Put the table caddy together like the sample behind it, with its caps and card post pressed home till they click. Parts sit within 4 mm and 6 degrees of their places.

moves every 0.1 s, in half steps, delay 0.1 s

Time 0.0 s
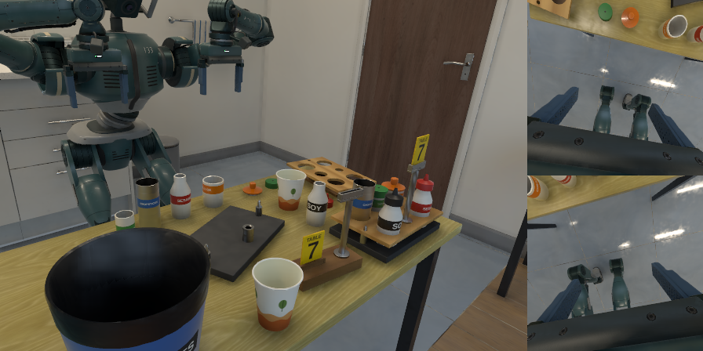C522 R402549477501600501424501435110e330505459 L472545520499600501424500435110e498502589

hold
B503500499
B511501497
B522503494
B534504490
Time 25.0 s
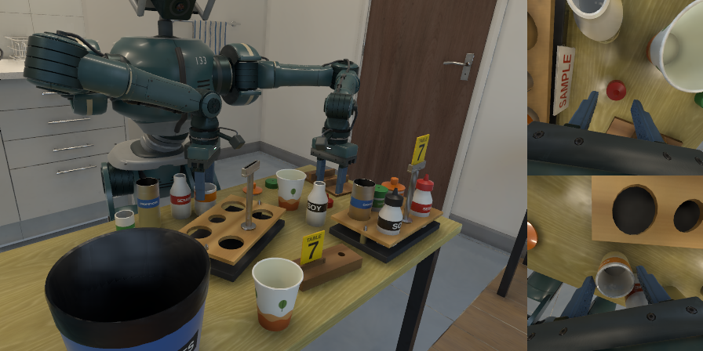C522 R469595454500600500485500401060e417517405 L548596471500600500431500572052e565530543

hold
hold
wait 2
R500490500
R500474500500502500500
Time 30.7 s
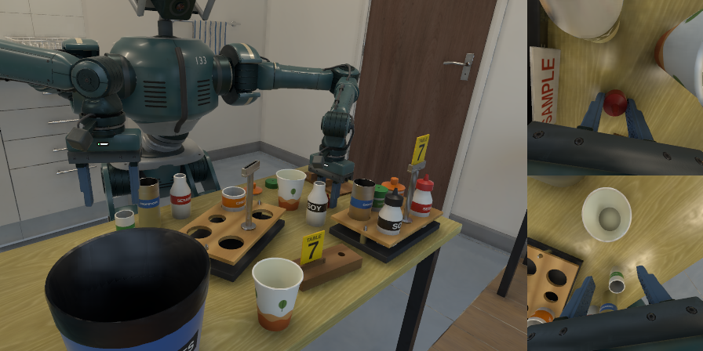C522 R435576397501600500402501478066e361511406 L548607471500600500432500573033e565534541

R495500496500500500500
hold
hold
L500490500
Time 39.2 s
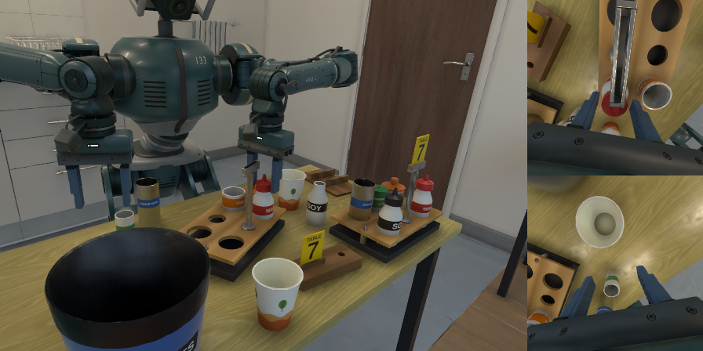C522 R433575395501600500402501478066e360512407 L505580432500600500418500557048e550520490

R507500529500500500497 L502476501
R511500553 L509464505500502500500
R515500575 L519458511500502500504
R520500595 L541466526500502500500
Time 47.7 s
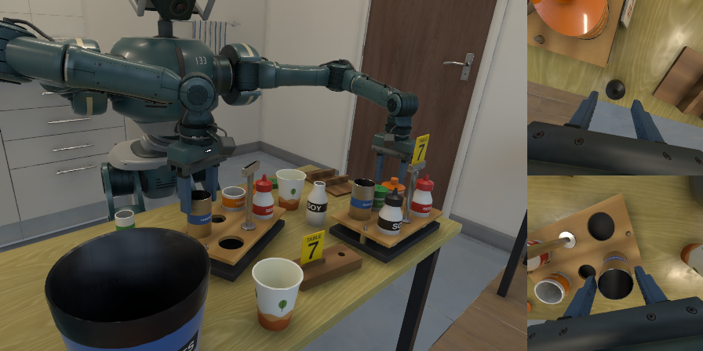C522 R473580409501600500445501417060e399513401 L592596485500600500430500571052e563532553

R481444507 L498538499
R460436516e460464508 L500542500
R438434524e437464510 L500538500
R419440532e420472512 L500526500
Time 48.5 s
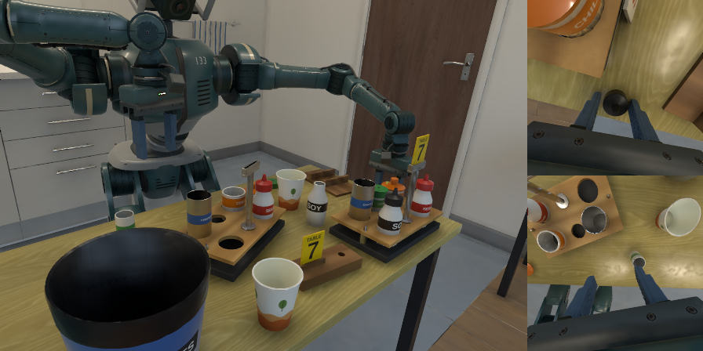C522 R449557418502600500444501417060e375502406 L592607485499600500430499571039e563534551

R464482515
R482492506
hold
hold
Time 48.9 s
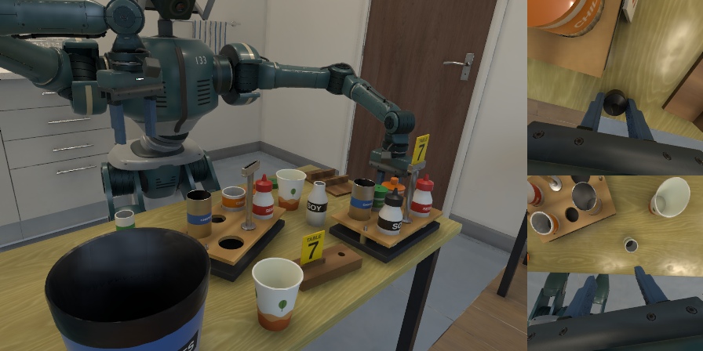C522 R441553422501600500444501417060e366502408 L592607485499600500430499571033e563534551

hold
L493494499500504500500
L483484499500508500500
L460470495500518500500
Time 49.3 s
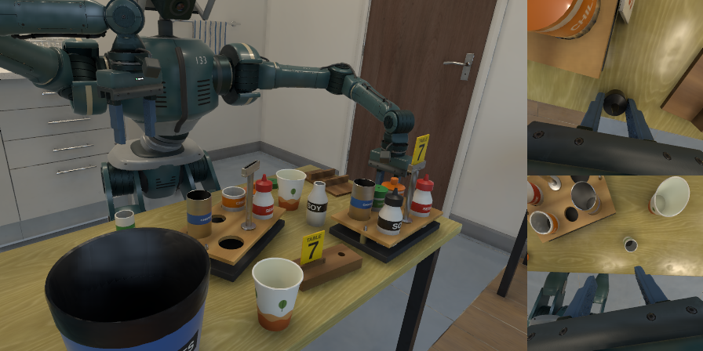C522 R441553422501600500445501417060e367502408 L591606485499600500431499573033e563534552

L437460492500530500500
L415452484500542500500
Re500500500 L398450475500550500500e499484502
L396448466499554502500
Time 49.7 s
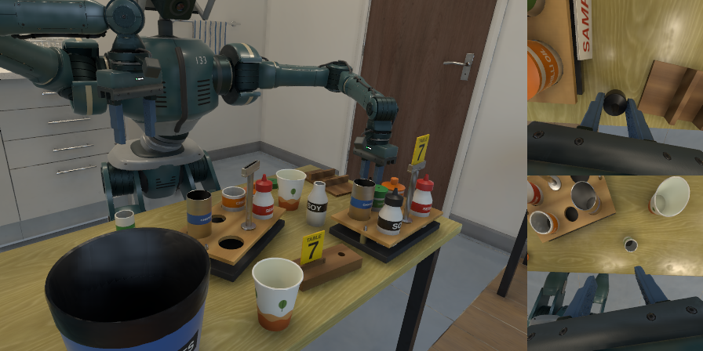C522 R441553422501600500445501417060e367502408 L576597482500600500452500588033e563532555

L397446456500558503500
L404448444502558501500
L413448430500558500500
L423448418500558500500e507470404
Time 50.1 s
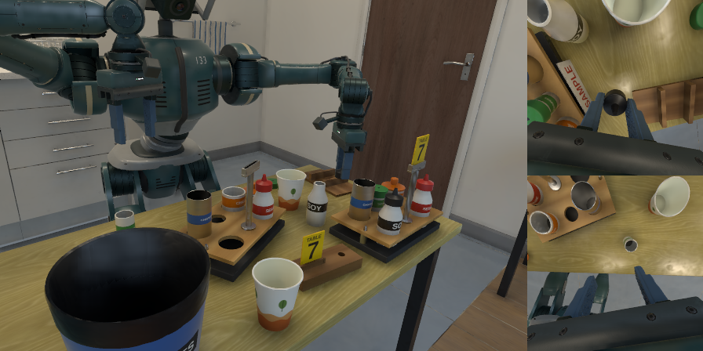C522 R441553422501600500445501417060e367502408 L554586472500600500493500600033e564529547

L431448411500556500500
L444456417500548500500
L456466427499540502500
L473478449499528502500
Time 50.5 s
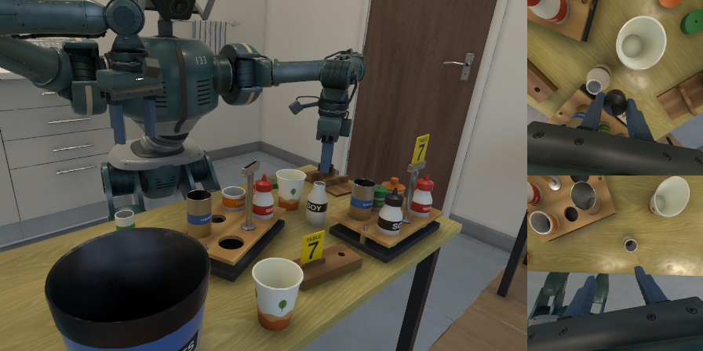C522 R440553422501600500445501417060e367502408 L540575453500600501533500595033e564523526

L484488469498516499500
L494494485498506499500
hold
L500500500499500502500
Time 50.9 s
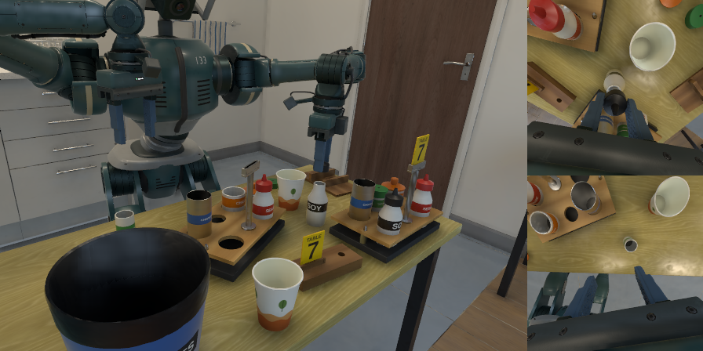C522 R441553422501600500445501417060e367502408 L537573447500600500543500590033e563521517

L500500500
hold
hold
L500504500
L501508498503500500500
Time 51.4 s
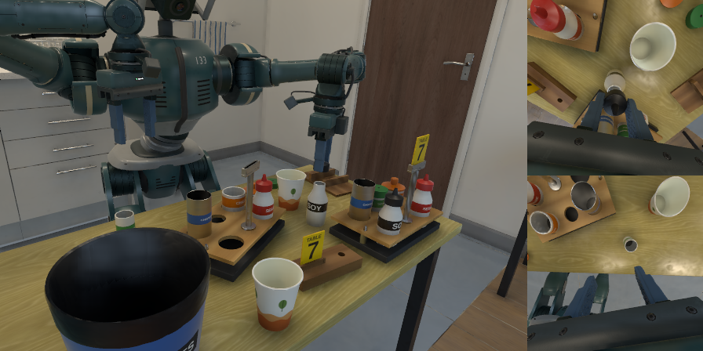C522 R441553422501600500445501417060e367502408 L537573447499600500543501590033e563521517

L501518498
L501528498
L500534500
L500536500e500506497
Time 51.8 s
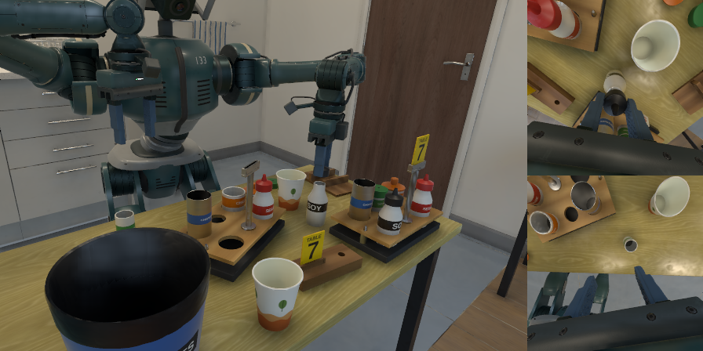C522 R441553422501600500445501417060e367502408 L537576447499600501543500590033e563523517

L500534500
L500526500
L500524500
L500522500
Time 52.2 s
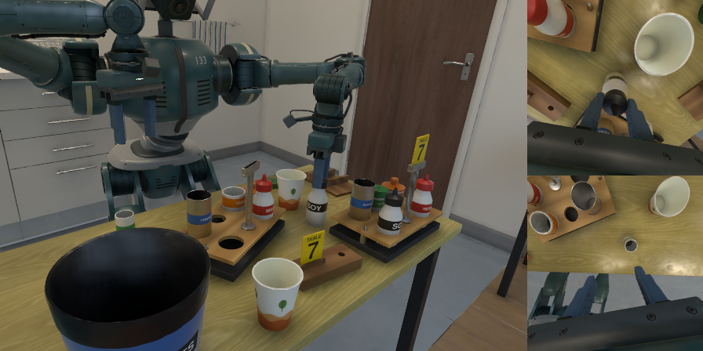C522 R440553422501600500445501417060e367502408 L537583447499600501543500590035e563525516

L500522500
L500524500
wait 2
L500514500
L500500500
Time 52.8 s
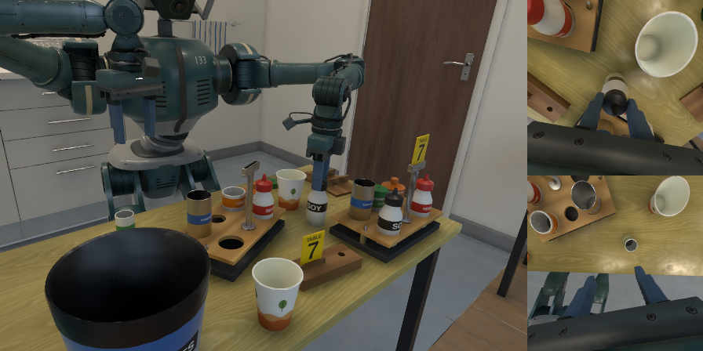C522 R440553422501600500445501417060e367502408 L537584447500600500543500590036e563525516

L500472500
L500440497500498500500
L503422484500494500500
L508426465500488500500e487466471
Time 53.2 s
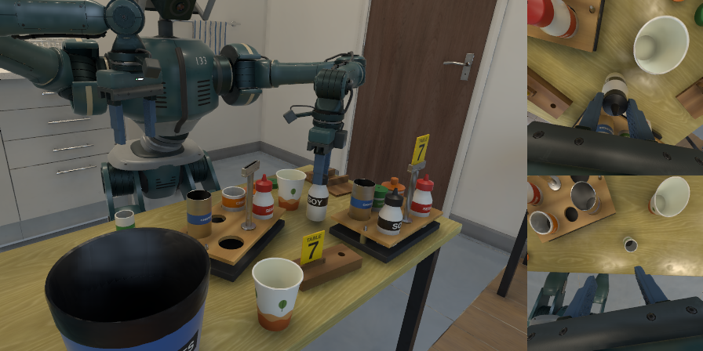C522 R441553422501600500444501417060e367502408 L537578446499600501542500591036e563523516

L514440439500478500500e478466448
L519454414500470500500e469474428
L520466394500462500500e456480409
L518472388498456499500e444482401
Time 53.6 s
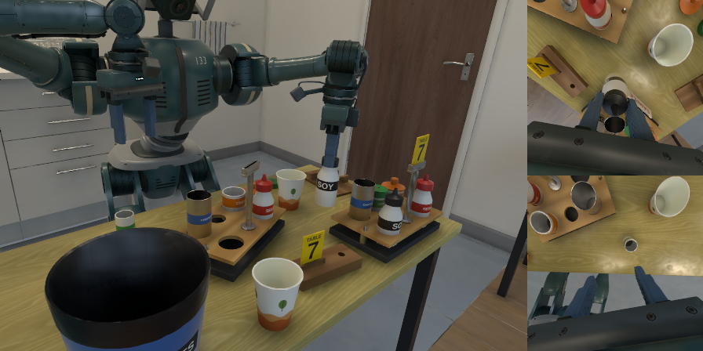C522 R441553422501600500445501417060e367502408 L541565434499600501528499596036e558517505

L510476391498454499500
L502476400498454499500
L489478410500450497500
L470480420500446497500
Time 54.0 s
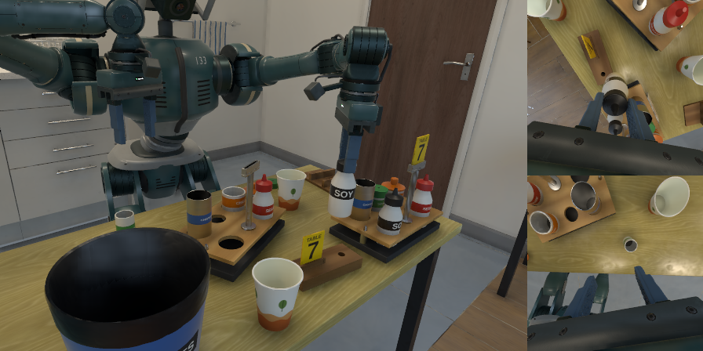C522 R441553422501600500445501417060e367502408 L543559411498600501494499600036e544514484

L451482431498442499500
L427488450498438499500
L406498469500436500500
L392510489500442500500e484492492
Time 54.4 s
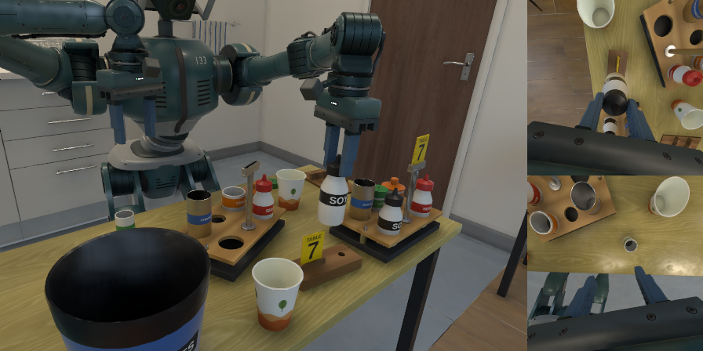C522 R441553422501600500445501417060e367502408 L532555396499600501452499588036e525514469

L386524506500446500500e506492505
L387534523500452500500
L392542530500456503500
L405542527500464503500
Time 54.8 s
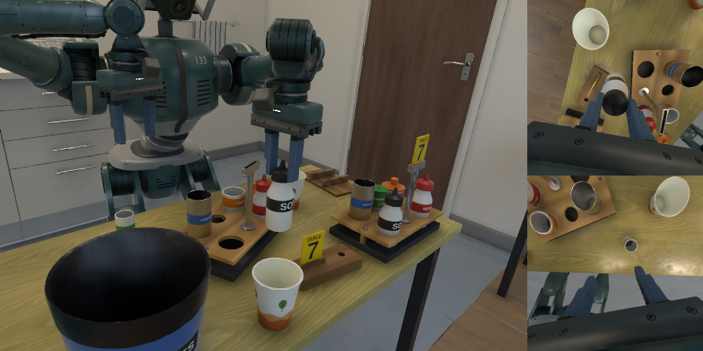C522 R441553422501600500445501417060e367502408 L508560396500600500421500562036e524513468

L423538524502472501500
L448526516502480501500
L471516510500488500500
L489508504
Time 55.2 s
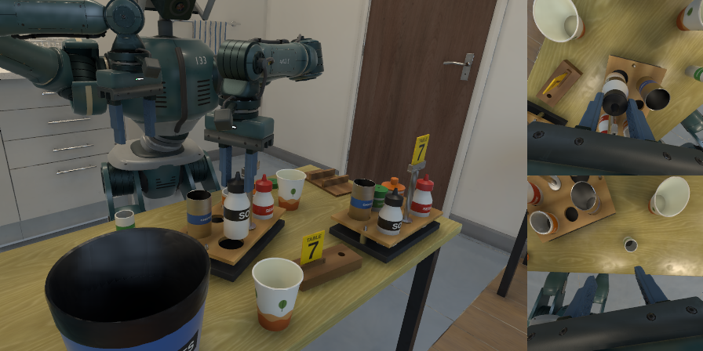C522 R440553422501600500445501417060e367502408 L491567401499600501410499543036e524515468

hold
L500500500
hold
hold
L500504500e499494502
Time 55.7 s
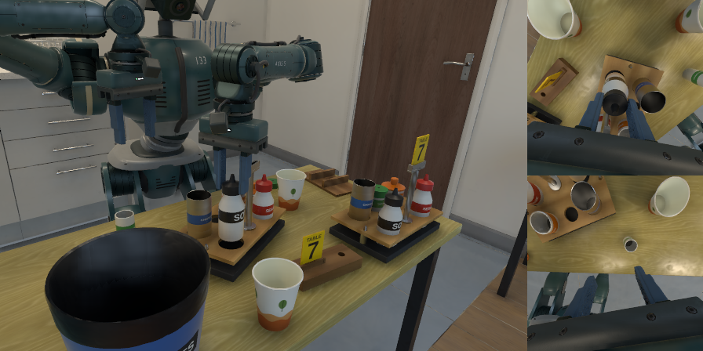C522 R441553422501600500445501417060e367502408 L490568402500600501409499541036e524515468

L501508498
L501516498
L501524498
L500528500
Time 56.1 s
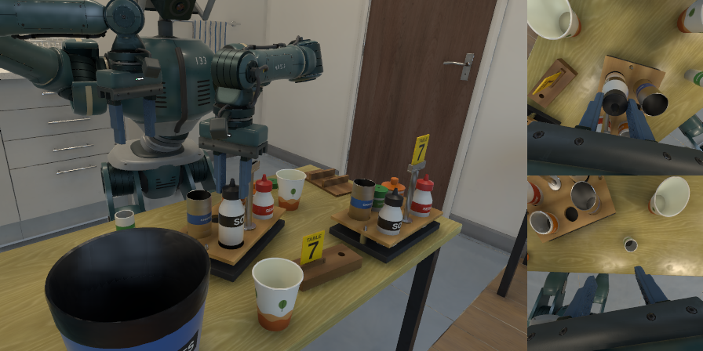C522 R440553422501600500445501417060e367502408 L490571401500600501409499541036e524515468

L500528500
L500528500
L500526500
L500518500
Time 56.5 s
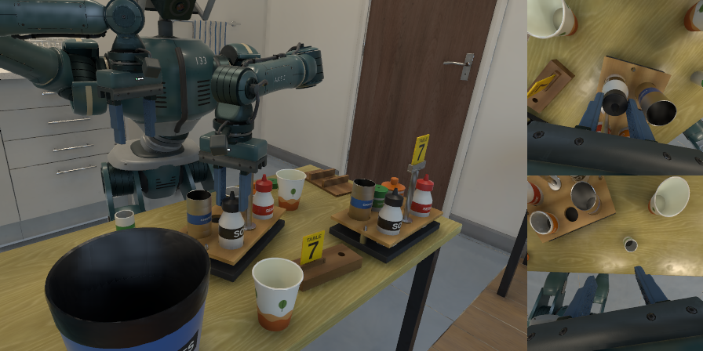C522 R441553422501600500445501417060e367502408 L490578401500600501409499541036e524519467

L500510500500502500513
hold
hold
hold
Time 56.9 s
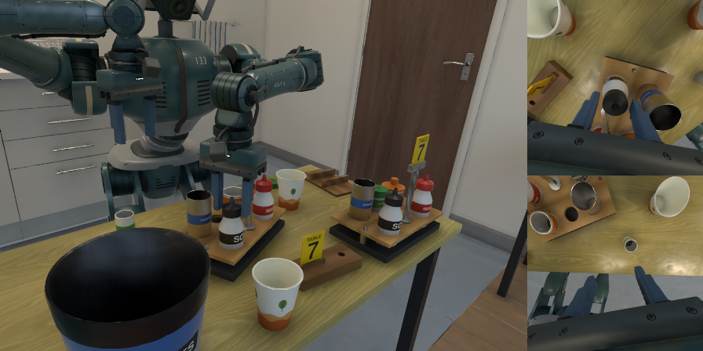C522 R441553422501600500445501417060e367502408 L490580401500600501409499542049e524520467

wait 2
L500488500
L500470500
L500444500
L500424500e491458505
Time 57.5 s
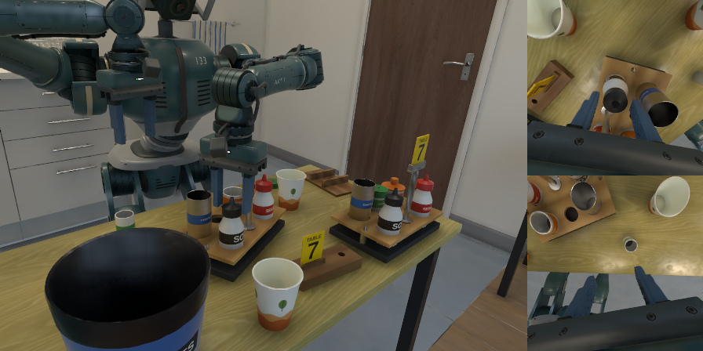C522 R441553422501600500445501417060e367502408 L490577401500600501409499542049e524519467

L500416500
L499418502
L499438502
L500462500
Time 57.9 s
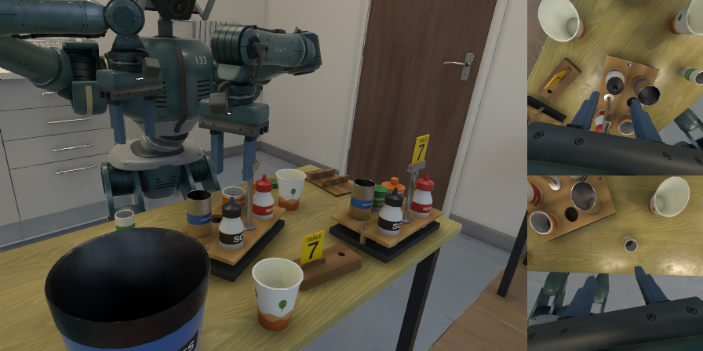C522 R441553422501600500445501417060e367502408 L490559401500600501409499542049e522510468

L501482498
hold
L500500500
hold
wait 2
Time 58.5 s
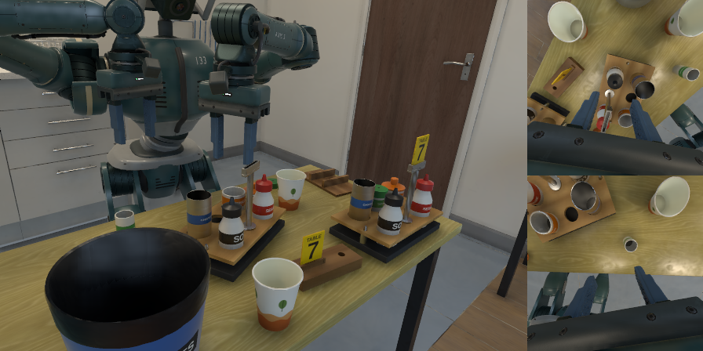C522 R441553422501600500445501417060e367502408 L490554401500600501409499542049e521508468

B499500505
B498502518
B496504535
B494506550
L501500501 B493506559
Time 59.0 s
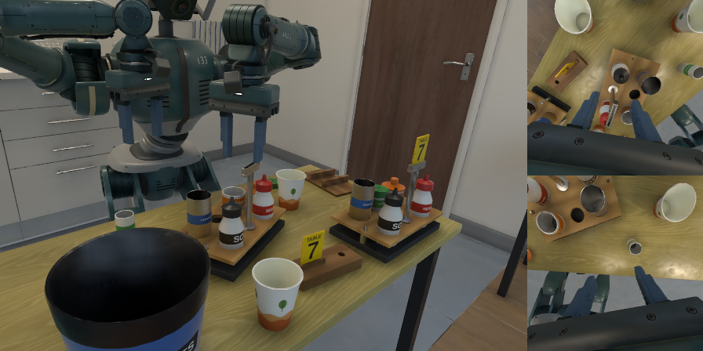C522 R446553423501600500449501414060e373502406 L496554406500600501407499537049e523508474

B493506561
B494506555
B495505543
B497503526
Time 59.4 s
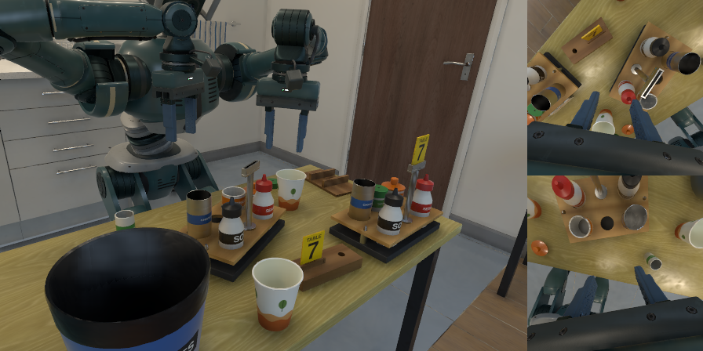C522 R463553431501600500465501406060e394502401 L515554423499600501402499520049e530508495

hold
hold
R506508508500506500500 L508500509 B500500500
R516516523500514500500 L520500523
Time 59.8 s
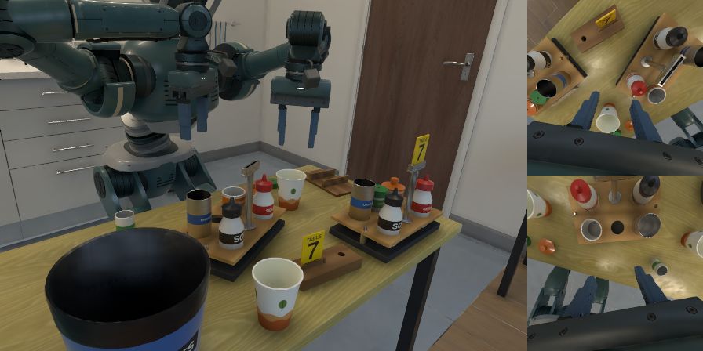C522 R467553434501600500469501405060e399502400 L520554428499600501401499515049e531508501

R530528540500524500500 L535500541
R541540557500534500500 L548500557
R551550572500544500500e590480519 L563500571e555496574
R558556582500550500500e602480530 L570500581
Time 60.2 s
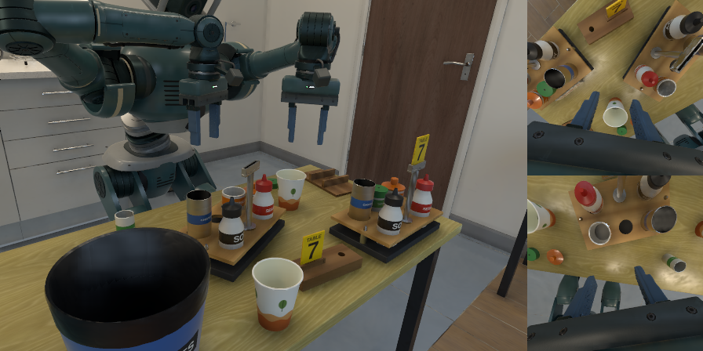C522 R473559442500600500453501412060e410501401 L527554436500600500401500515049e539508509

R559560586502552499500e608488538 L573498586
R560560585501552497500e608496545 L572500584
R561560587501552497500e608500555 L565500574
R561560587502552499500e606506563 L556500564
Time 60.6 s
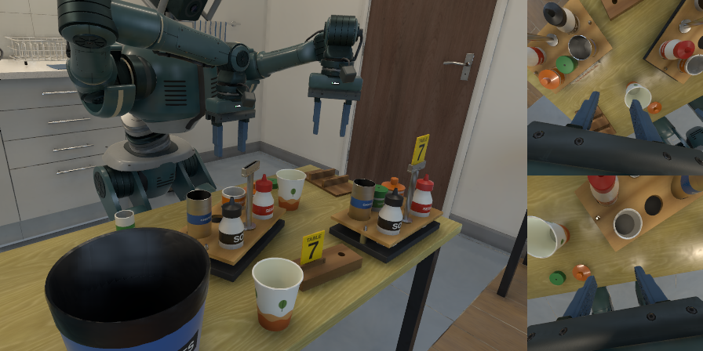C522 R485571460500600500424500435060e433498410 L542554454499600500401499515049e550509528

R561560587502554499500 L539498546
R560558585501554497500 L524498528
R559560586501554497500 L511500512
R559558583502552499500
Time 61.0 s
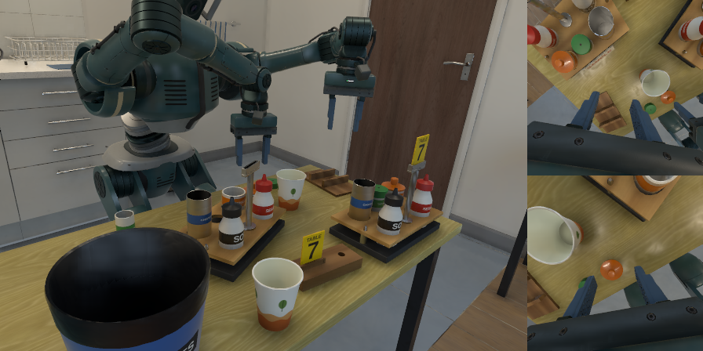C522 R498585479500600500404500470060e456500425 L551554465499600500401499515049e554510539

R555552577502546499500
R547544565502540499500
R534532547501530497500
R522520529501518497500
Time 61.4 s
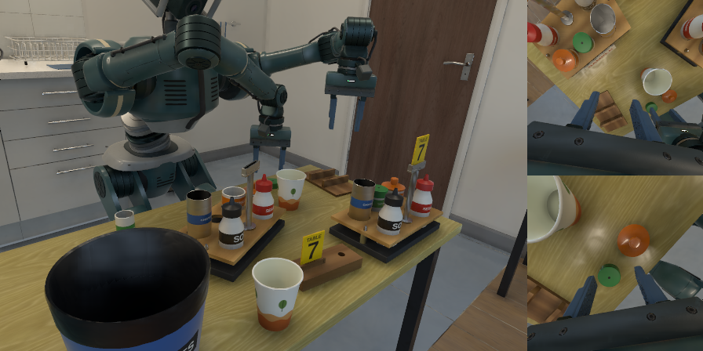C522 R509596496500600501400500505060e470508441 L552554466499600501401499515049e554510539

R511508512
R504502502500502500500
L500500500
hold
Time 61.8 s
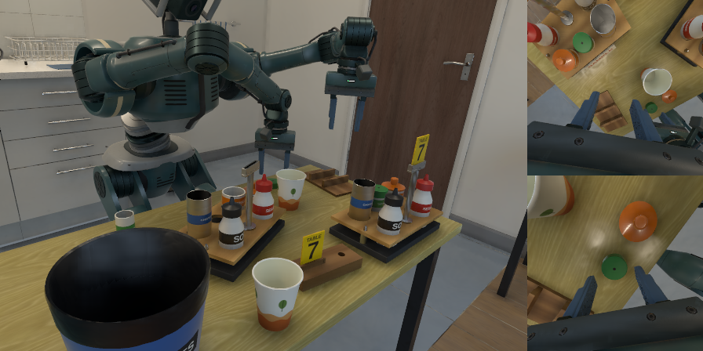C522 R512599500501600501401500513060e472510445 L552554466499600501401499515049e554510539

hold
R499500498
R501504497
R499514496
R499522496
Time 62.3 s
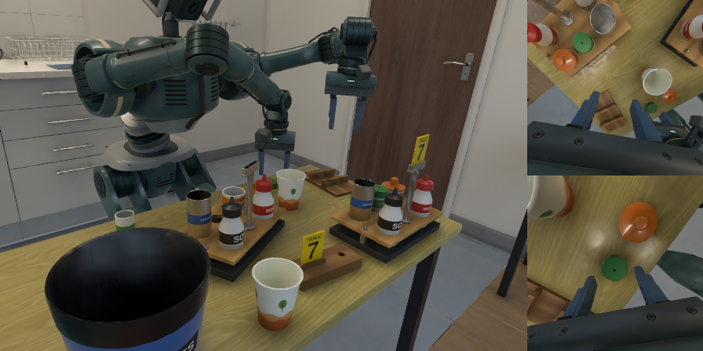C522 R512600499501600501401500513060e472510445 L552554466499600501401499515049e554510539

R501528497e505534489
R502530499e505544487
R500524500e503538486
R500512500e502524492
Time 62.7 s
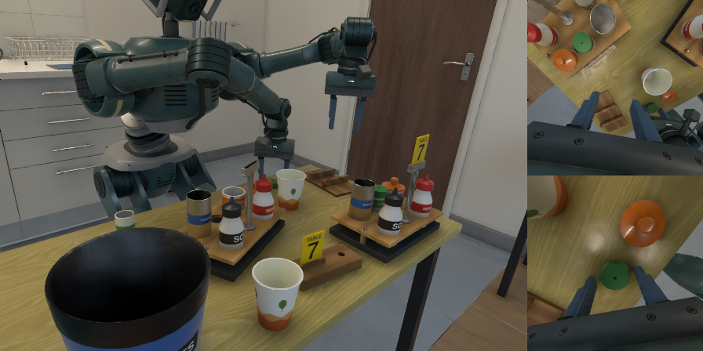C522 R512606499500600501401500513060e473517444 L552554466499600501401499515049e554510539

R500504500
hold
R500500500500500500472
hold
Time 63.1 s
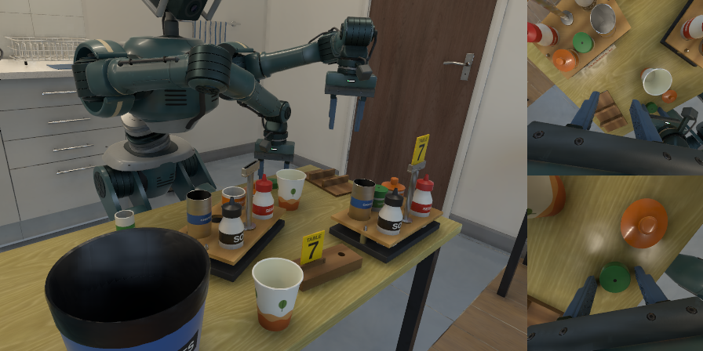C522 R512607499500600501401500513060e474520443 L552554466499600501401499515049e554510539

hold
R500502500
hold
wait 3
R500490500
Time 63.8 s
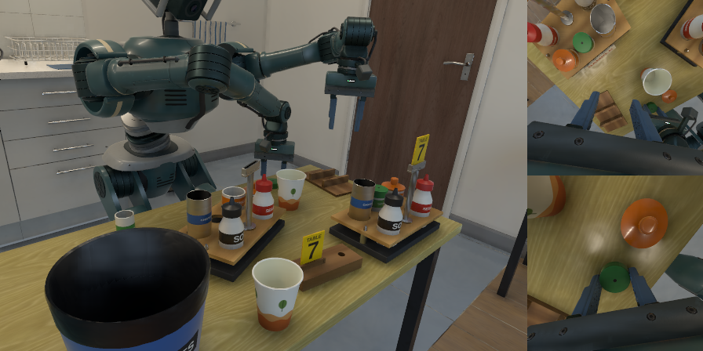C522 R512607499500600501401500513043e474520443 L552554466499600501401499515049e554510539

R498478497
R489466488
R480458477
R465456459
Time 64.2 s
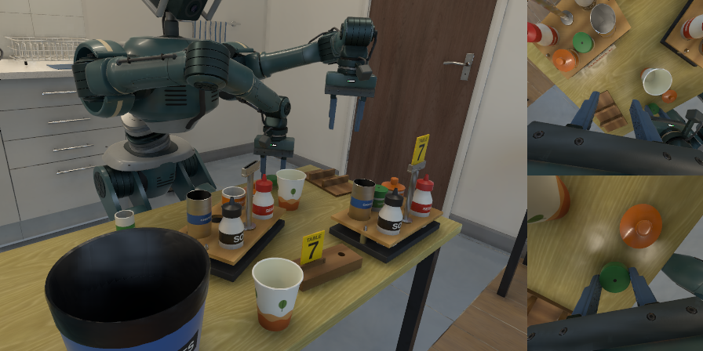C522 R511602498501600501401501513043e472517441 L552554466499600501401499515049e554510539

R448460438
R435468423
R427476414
R422482410498500501500
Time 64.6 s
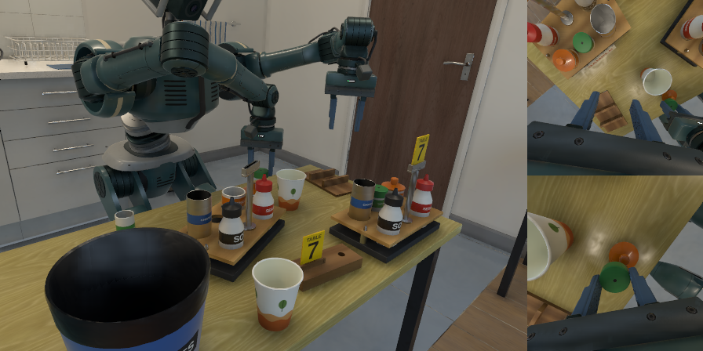C522 R501594485501600501401501513043e462509427 L552554466499600501401499515049e554510539

R424484409e408472429
R423484408
R421484409
R421484409
